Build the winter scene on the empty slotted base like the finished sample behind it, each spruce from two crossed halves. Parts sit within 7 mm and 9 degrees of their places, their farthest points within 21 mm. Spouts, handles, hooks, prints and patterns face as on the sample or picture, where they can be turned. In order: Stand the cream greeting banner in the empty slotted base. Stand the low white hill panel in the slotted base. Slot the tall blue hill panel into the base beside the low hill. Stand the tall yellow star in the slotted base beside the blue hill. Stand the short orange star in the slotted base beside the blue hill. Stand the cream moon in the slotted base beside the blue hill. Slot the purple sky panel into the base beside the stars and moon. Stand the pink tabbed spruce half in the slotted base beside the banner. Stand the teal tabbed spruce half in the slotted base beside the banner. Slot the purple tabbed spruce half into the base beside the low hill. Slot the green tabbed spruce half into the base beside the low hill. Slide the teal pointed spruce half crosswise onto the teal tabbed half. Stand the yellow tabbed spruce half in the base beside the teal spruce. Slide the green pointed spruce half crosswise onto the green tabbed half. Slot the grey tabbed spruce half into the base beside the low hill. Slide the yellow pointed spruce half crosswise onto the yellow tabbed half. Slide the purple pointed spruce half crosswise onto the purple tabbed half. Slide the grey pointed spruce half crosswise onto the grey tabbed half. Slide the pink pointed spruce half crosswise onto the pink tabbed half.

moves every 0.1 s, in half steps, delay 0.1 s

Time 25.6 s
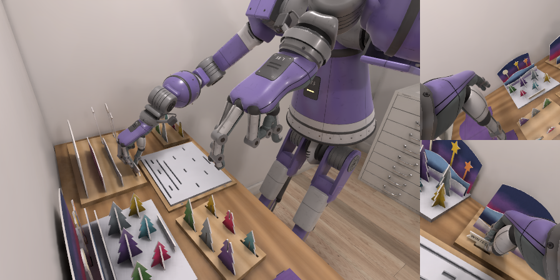C531 R443620417493600495415491448000t515541624i525553626m507554625r490542556e503569498 L517551333500600500584500554096t515512623i523394624m506394625r490459566e607506316

R536468511
R556468518500502500500
R575470524
R590476528500502500500
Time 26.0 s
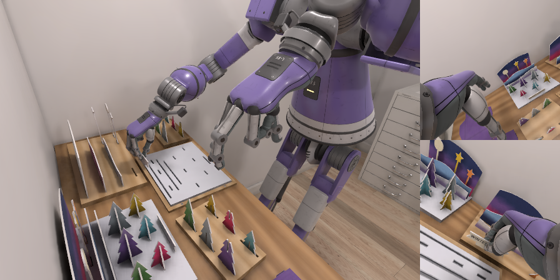C531 R454613420492600495415491449000t515541624i525553626m507554625r490542556e507568506 L517551333500600500584500554096t515512623i523394624m506394625r490459566e607506316

R601480532
R608486535500502500500e536492556
R608492535500502500500e537492550
R607502533e543496545
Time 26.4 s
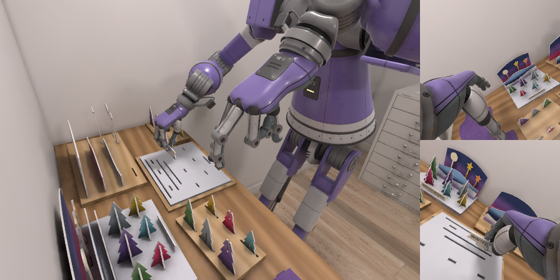C531 R475610427491599495414490450000t515541624i525553626m507554625r490542556e514567517 L517551333500600500584500554096t515512623i523394624m506394625r490459566e607506315

R605508532500502500500e547498540
R600514531
R585520527500502500500
R563528521
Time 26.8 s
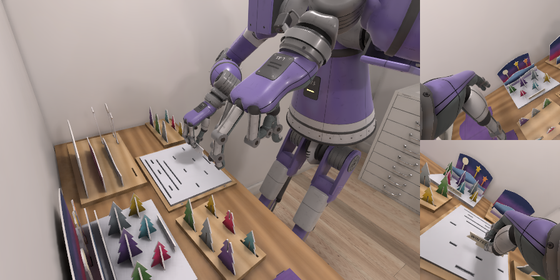C531 R496612434491599495413489451000t515541624i525553626m507554625r490542556e524566525 L517551333500600500584500554096t515512623i523394624m506394625r490459566e607506316

R544534512
R525532507
R510524503
R503514500
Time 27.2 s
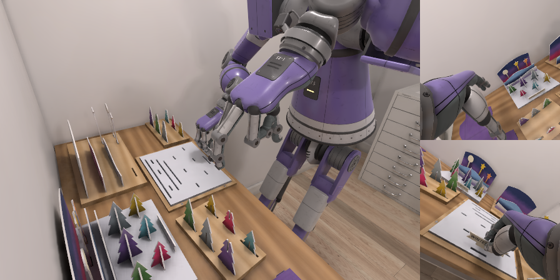C531 R502618436491599495413489451000t515541624i525553626m507554625r490542556e530568526 L517551333500600500584500554096t515512623i523394624m506394625r490459566e607506316

hold
hold
Rt503515494r500501500
R500502500
R497508500499500498500
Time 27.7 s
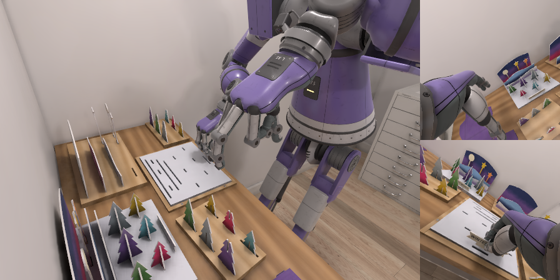C531 R502619436491599495413490451000t515541624i525553626m507554625r490543556e530568526 L517551333500600500584500554096t515512623i523394624m506394625r490459566e607506316

R497514500498500497500
R499516498
R500518500
R500518500
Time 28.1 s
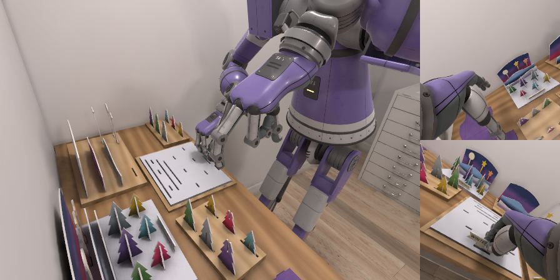C531 R502622435492600494413490451000t515541624i525553626m507554625r490543556e530568526 L517551333500600500584500554096t515512623i523394624m506394625r490459566e607506316

R500520500
R500520500
R500520500
hold
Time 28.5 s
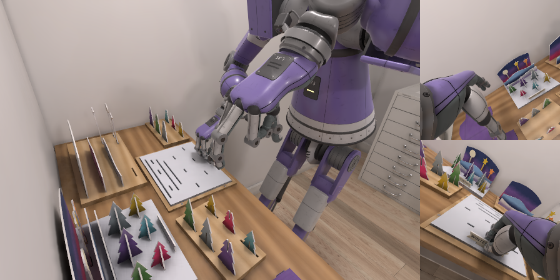C531 R501626435492599494413490451000t515541624i524553626m507554625r490543556e532569526 L517551333500600500584500554096t515512623i523394624m506394625r490459566e607506316

hold
hold
Rt502511496i498494497m499495497
R500502500t501504499i499498499m500498499
Rt500499500i500501500m500501500
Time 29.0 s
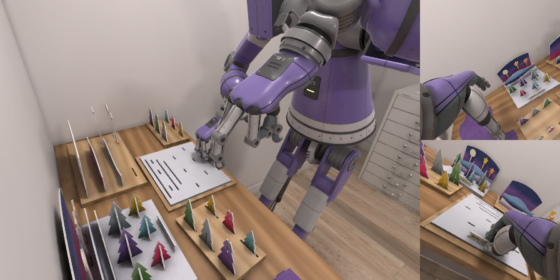C531 R501626435492599494413490451000t515540624i524553626m507554625r490543556e532569526 L517551333500600500584500554096t515512623i523394624m506394625r490459566e607506315

R500500500t500499500i500501500m500501500
R500492500t500498500i500502500m500502500
R500480500t500498500i500503500m500503500e488494501
R492468499t500495500i500507500m500505500r500499501e481490501
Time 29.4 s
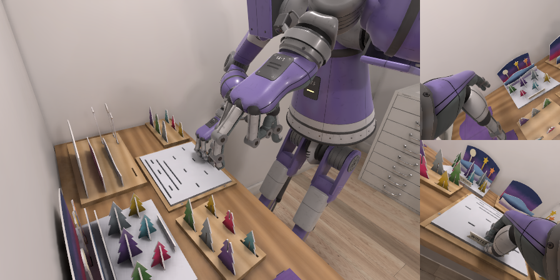C531 R502625435492600494413490451003t515538624i524555626m507556625r490543556e531569526 L517551333500600500584500554096t515512623i523394624m506394625r490459566e607506315

R480460497t500495500i500506500r500499505e476488501
R459456495r500497506e466484498
R440460492i499501500r500498507
R420466489501498502500m499500500r500499505
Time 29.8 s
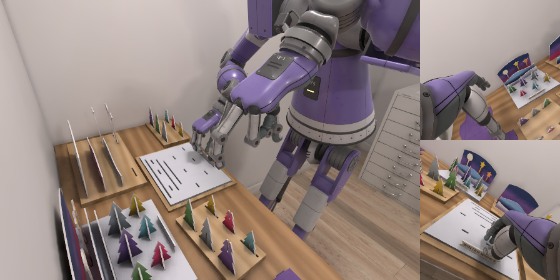C531 R496617435492599494413490451013t515533624i524561626m507561625r490541561e524566525 L517551333500600500584500554096t515512623i523394624m506394625r490459566e607506315

R407470489
R399474488500498503500r500500502
R393478487
R395484485
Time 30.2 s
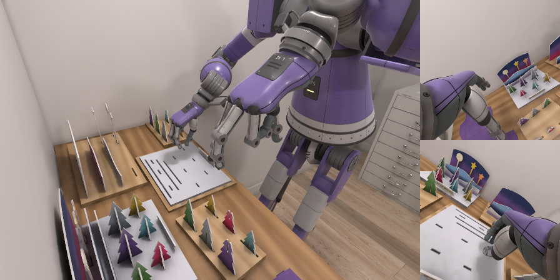C531 R476611432491599494414489450013t515533624i523561626m506561625r490540565e514563521 L517551333500600500584500554096t515512623i523394624m506394625r490459566e607506315

R395488485500500503500e459490471
R393494487500498503500
R391496486
R395500485500498503500
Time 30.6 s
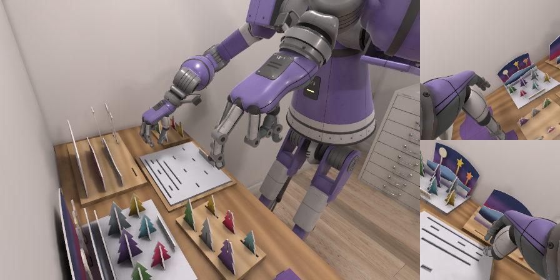C531 R453609429490599494415489449013t515533624i523561626m506561625r490540566e506561514 L517551333500600500584500554096t515512623i523394624m506394625r490459566e607505316

R398504486498498504500
R404510488
R414514488
R431518491500500503500
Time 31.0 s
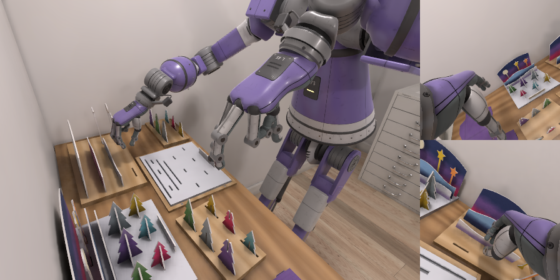C531 R434610426489599493415487449013t515533624i523561626m506561625r490540566e501561506 L517551333500600500584500554096t515512623i523394624m506394625r490459566e607505316

R454522494
R473524497
R489522498
R497514500
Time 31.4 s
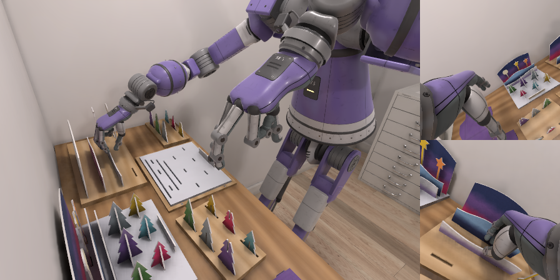C531 R423614425489599492415486449013t515533624i523561626m506561625r490540566e497562498 L517551333500600500584500554096t515512623i523394624m506394625r490459566e607505316

hold
hold
hold
R501518502500498500500
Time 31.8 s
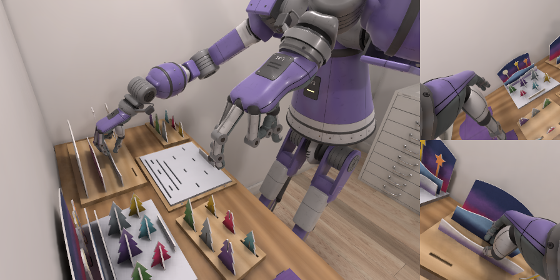C531 R423616425488599493415486449013t515533624i523561626m506561625r490540566e498563498 L517551333500600500584500554096t515512623i523394624m506394625r490459566e607505316

R501534502
R503536500
R502526499501500502500
R501514502
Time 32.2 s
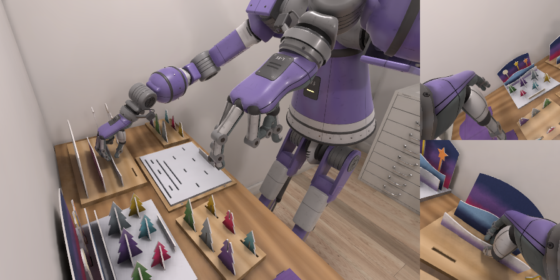C531 R423622425488599493416486448013t515533624i523561626m506561625r490540566e499565496 L517551333500600500584500554096t515512623i523394624m506394625r490459566e607506316

hold
hold
R500500500
Rt500503500i500496500m500497500
R499502498t500505500i500494500m500495500
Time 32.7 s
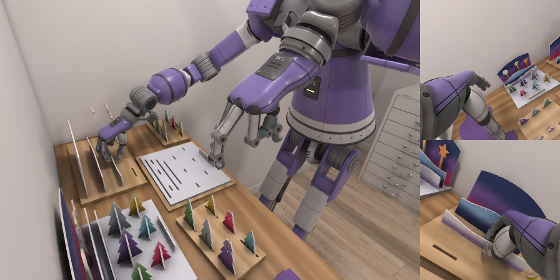C531 R423623425488599493416486448013t515533624i523561626m506561625r490540566e499565496 L517551333500600500584500554096t515512623i523394624m506394625r490459566e607505316

R496504498t500505500i500494500m500495500
Rt500505500i500494500m500495500
R499502498t500505500i500494500m500495500
Rt500505500m500495500
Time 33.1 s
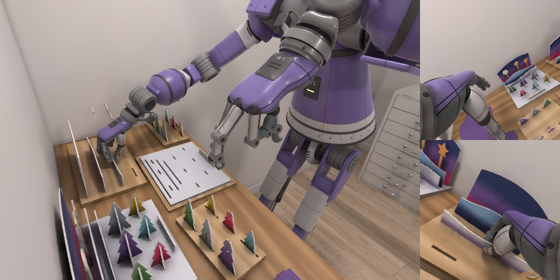C531 R423623425488599493416486448001t515538625i524554626m506554626r490540566e499565496 L517551333500600500584500554096t515512623i523394624m506394625r490459566e607505316

R500500500t501505498i499496498m500498498
R500492500t502510496i498495497m500497497r500500497
R500484500t502515493i498493496m500495496
R503468500t502514494r500500497
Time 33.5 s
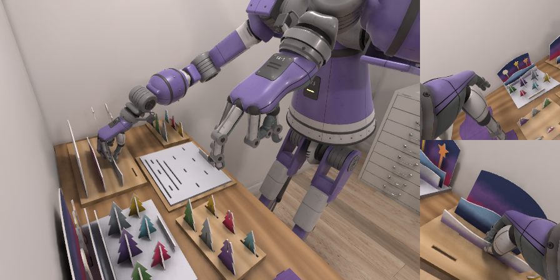C531 R423621425488599493416486448000t515540624i523553626m506554625r490540564e498564496 L517551333500600500584500554096t515512623i523394624m506394625r490459566e607506316

R509462498t502514495i499492497m499494497r500500497
R525460497
R544466492500500497500r500500497e504490529
R564470490
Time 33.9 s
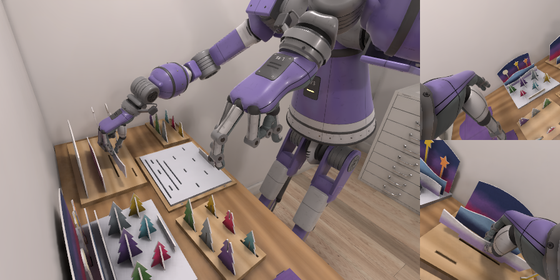C531 R428614424488599493416486448000t515540624i524553625m506554625r490540560e499563500 L517551333500600500584500554096t515512623i523394624m506394625r490459566e607506316

R582476490r500501497
R597482486500500497500
R604486483
R605494485502500496500r500501498
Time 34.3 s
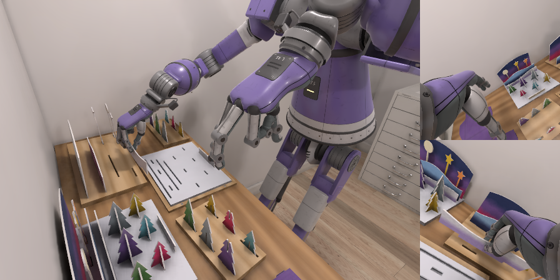C531 R447609421489599493416487448000t515540624i525553625m506554625r490541558e504564507 L517551333500600500584500554096t515512623i523394624m506394625r490459566e607506316

R605502485
R595510484
R581516488500498497500i497492497r500501499
R562524489
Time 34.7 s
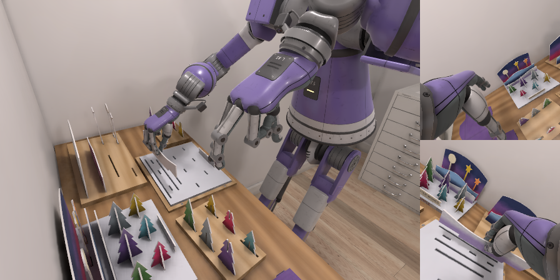C531 R467611419491599494416489447000t515540624i524553625m506554625r490542556e510569508 L517551333500600500584500554096t515512623i523394624m506394625r490459566e607506315

R542528494
R525528497502500499500
R509522498
R502512499
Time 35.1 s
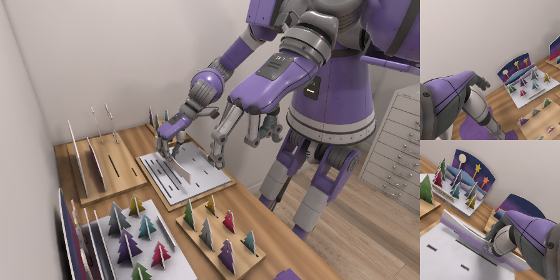C531 R473616418491599495416490447000t515540624i523553626m506554625r490543555e513572508 L517551333500600500584500554096t515512623i523394624m506394625r490459566e607506315

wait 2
R500500500
R500502500
R500508500505502504500e497502492
R500512500510504507500
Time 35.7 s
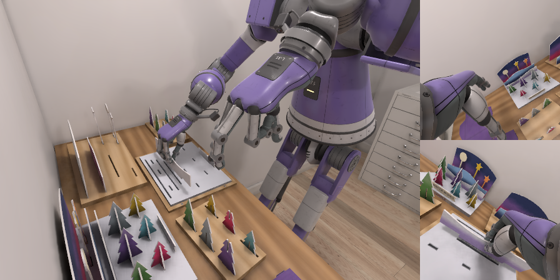C531 R473617418491600495416490447000t515540624i523553626m506554625r490543555e513572507 L517551333500600500584500554096t515512623i523394624m506394625r490459566e607506315

R500512497510504507500
R500512497
R500514500
R502516499501500502500
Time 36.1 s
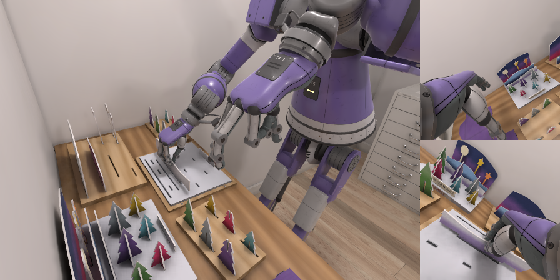C531 R473620417488599501415490449000t515540624i523553626m506554625r490543555e514574505 L517551333500600500584500554096t515512623i523394624m506394625r490459566e607506315

R504516495
R506516491
R509514488
R509510488
